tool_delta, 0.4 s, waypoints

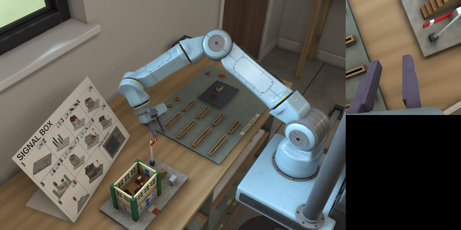R -65 947 927, 42 78 -47, -74 0 -67, 30. Base. Camera 1062, 0 68 73, 100 0 0

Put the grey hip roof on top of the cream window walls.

R481384485476479537500 B500500500
